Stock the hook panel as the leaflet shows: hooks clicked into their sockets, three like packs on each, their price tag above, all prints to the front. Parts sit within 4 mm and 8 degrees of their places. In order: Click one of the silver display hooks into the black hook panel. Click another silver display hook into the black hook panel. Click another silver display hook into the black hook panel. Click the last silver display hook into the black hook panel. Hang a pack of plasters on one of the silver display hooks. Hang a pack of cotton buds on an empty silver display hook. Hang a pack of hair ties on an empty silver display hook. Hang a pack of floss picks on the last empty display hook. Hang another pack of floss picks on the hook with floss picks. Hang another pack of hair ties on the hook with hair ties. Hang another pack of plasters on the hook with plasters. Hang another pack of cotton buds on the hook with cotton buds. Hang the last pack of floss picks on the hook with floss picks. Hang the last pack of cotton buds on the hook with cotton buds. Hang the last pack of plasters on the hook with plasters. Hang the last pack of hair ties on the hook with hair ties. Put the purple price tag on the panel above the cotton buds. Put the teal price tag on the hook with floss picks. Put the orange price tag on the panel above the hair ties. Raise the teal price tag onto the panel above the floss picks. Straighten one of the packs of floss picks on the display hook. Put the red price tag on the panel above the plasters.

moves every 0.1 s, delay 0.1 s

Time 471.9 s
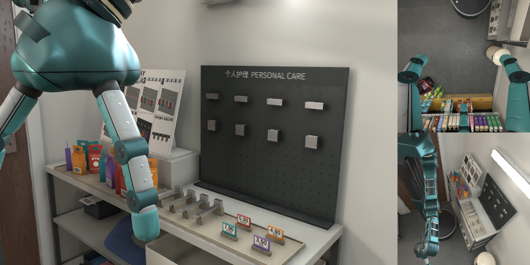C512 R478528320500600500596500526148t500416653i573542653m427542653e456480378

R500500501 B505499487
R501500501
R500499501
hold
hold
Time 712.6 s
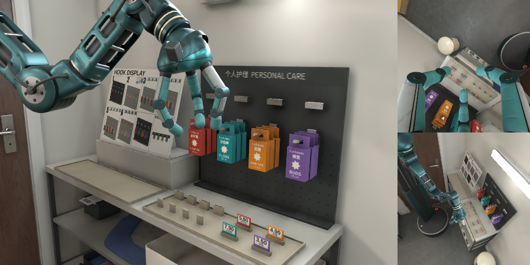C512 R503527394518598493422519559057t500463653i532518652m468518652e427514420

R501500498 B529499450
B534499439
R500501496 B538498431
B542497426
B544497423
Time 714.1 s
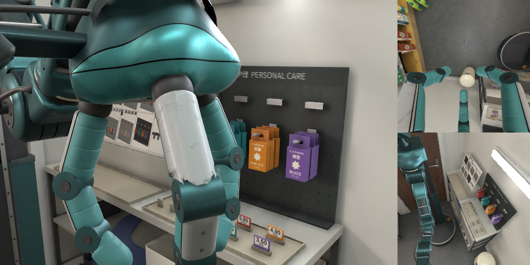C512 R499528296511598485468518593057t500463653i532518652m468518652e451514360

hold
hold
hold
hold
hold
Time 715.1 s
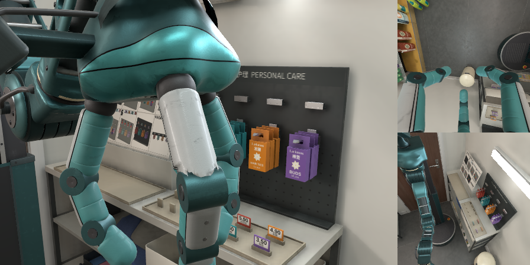C512 R500528298511598485467518593057t500463653i532518652m468518652e451515361

R516521532503491502500
R520527544503488502500
R523531552504487503500
R524533556504486503500
R523533556504485502500
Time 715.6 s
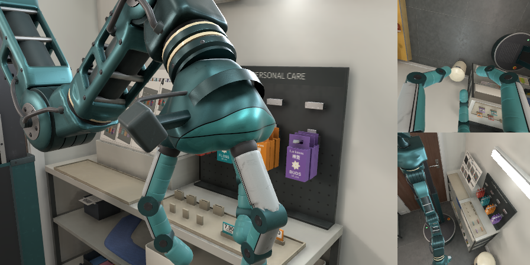C512 R510542320509599492449511585057t500463653i532518652m468518652e451521372

R522532556504485501500
R521532558504485501500
R519532559503484500500
R518531559503484499500
R516530560504485499500
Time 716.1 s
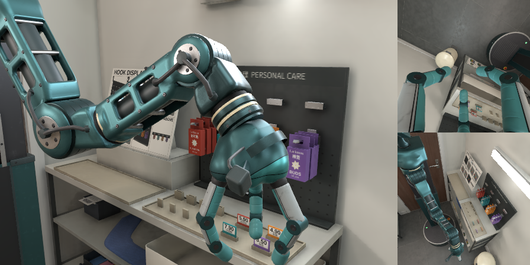C512 R521559351508600500426505568057t500463653i532518652m468518652e449528386

R515530560503485498500
R514530561503484498500
R512529562503484497500
R511528562503485496500
R509527562503485496500
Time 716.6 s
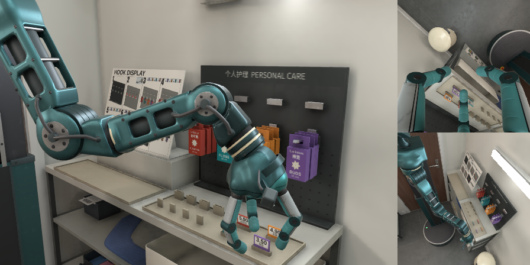C512 R529575384510599508410505544057t500463653i532518652m468518652e444532398

R508524557503486496500
R506521551503487496500
R504515539503491496500
R502510526502494497500
R501505513
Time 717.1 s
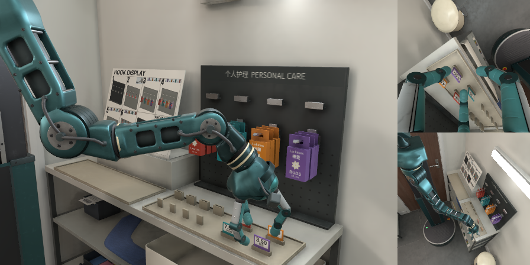C512 R532586411513598514403510524057t500463653i532518652m468518652e442533405

R501501505
R500500501500499500500
R500500500
hold
hold
R502506501
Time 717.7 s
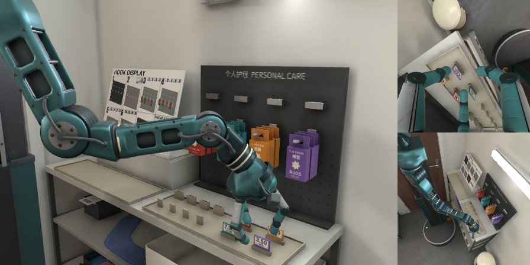C512 R532587413514598515403510521057t500463653i532518652m468518652e442533406

R503513503501501499500
R504519505
R504522505
R503517503
R501508502
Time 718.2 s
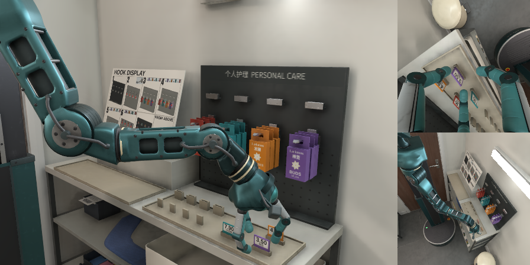C512 R534595415514598516403511522057t500463653i532518652m468518652e443532406

R501502501
hold
hold
Rt500503500i498499500m502499500
Rt500505500i496498500m504498500
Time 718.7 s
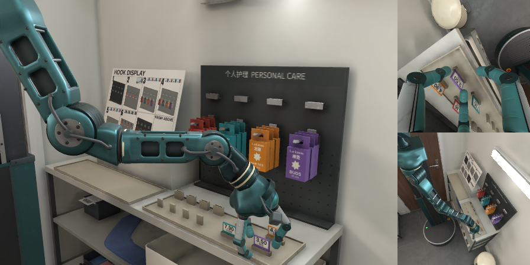C512 R535597416515598516403511522057t500463653i532518652m468518652e444532407

Rt500505500
Rt500505500i496498500m504498500
Rt500504500i496498500m504498500
Rt500502500i499499500m501499500
Rt500503499i497499499m504498499
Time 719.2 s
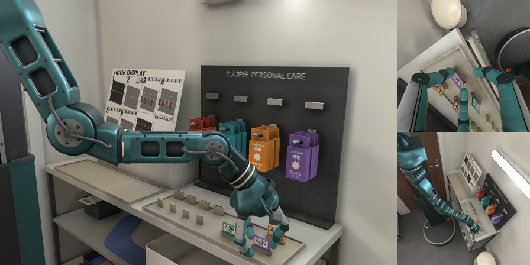C512 R535597416515598516403511522045t500469653i526515652m472516652e444532407

hold
Rt500504499i497498499m505497499
hold
hold
R500497499
R500494499
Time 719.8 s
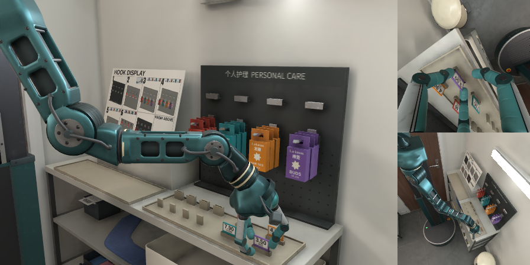C512 R535597416514598516403511522042t500470653i523513651m473516652e444532407

R499489500
R500484500
R503480500499501501500
R507476500
R515471502498501502500
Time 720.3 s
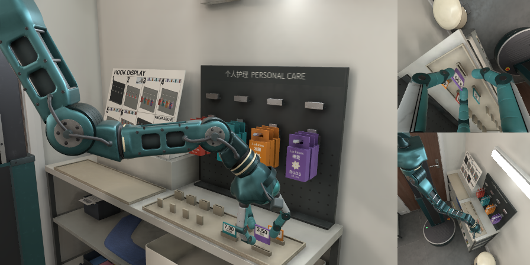C512 R535589415514598515403510523042t500470653i523513651m473516653e444532407

R522467503496501502500
R531458505496501501500
R536450508498502500500
R538444512499502498500
R536442514500502496500
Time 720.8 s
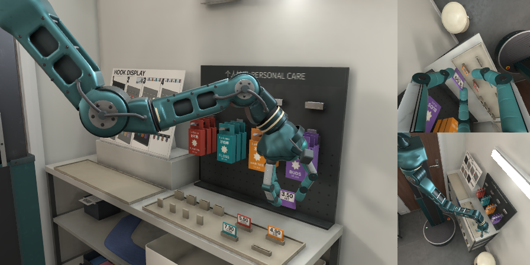C512 R550567418513599510404511525042t500470653i523513651m473516653e458524409

R533442517501502496500
R531442520502501496500
R529442524502500496500
R526443529503499496500
R521446536504499497500
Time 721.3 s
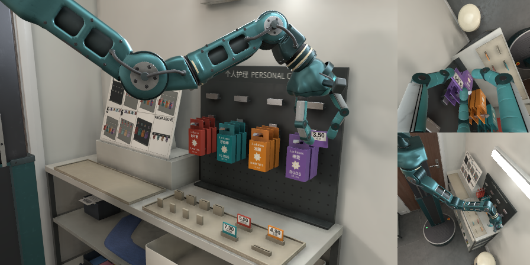C512 R567536429521597512405517527042t500470653i523513651m473516653e476507415

R515452543505498498500
R508465545505497499500
R502478542504496501500
R499489532502497502500
R498496521501498502500
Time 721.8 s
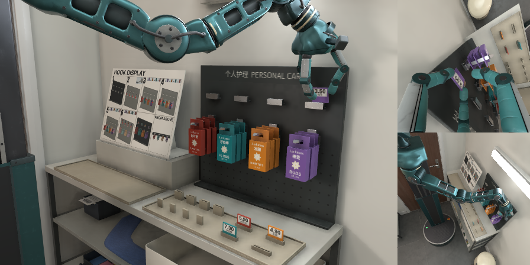C512 R573516451521596521404516523042t500470653i523513651m473516653e485490425

R498500509501499501500
hold
hold
hold
R500500500
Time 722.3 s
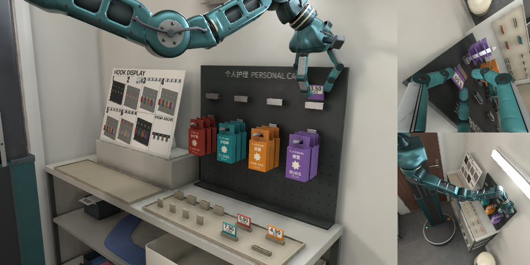C512 R572516455519596522404514522042t500470653i523513651m473516653e485488428

R500500501
R500501501
R500501501
R500502502
R500503503
R500504504
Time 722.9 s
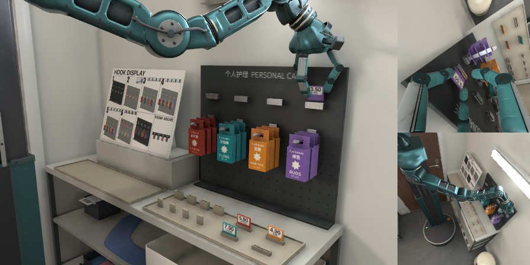C512 R572517456519596522404514522042t500470653i523513651m473516653e485488428

R499505503
R500505502
R501505502
R501505501
R501506501
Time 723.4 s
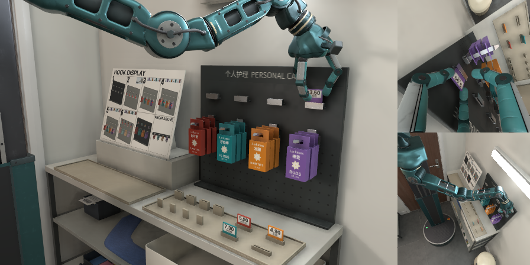C512 R572519457519596522404514522042t500470653i523513651m473516653e485488429

R500505501
R500504500
hold
hold
hold
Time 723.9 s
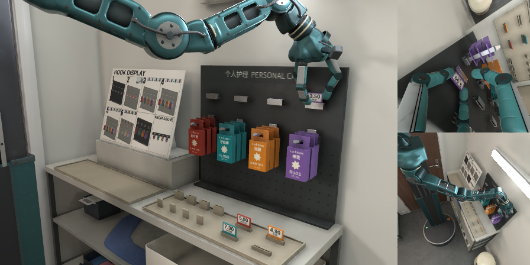C512 R573521457519596522404514522042t500470653i523513651m473516653e485488429

R500502500
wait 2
Rt500503499
Rt500501499m502499499
Rt500499500m499500500
R500501500t500499500i501501500
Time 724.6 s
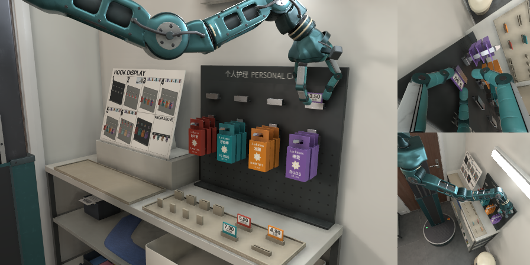C512 R573521457520596522404515522042t500470652i523513651m473516652e484489429

Rt500498500i502501500m498501500
Rt500498500i503502500m498501500
Rt500497500i504502500m497502500
Rt500497500i504502501m498501500
Ri504502501
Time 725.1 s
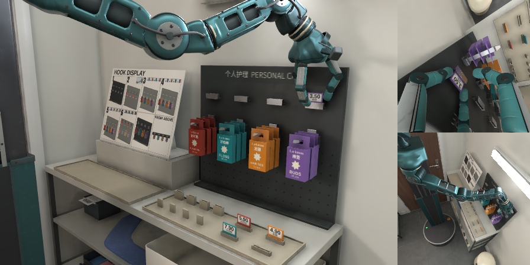C512 R573522457519596522404514522048t500466653i526515651m470517653e484489429

hold
hold
R497498496i501501501
R492496491
R485499482499501500500
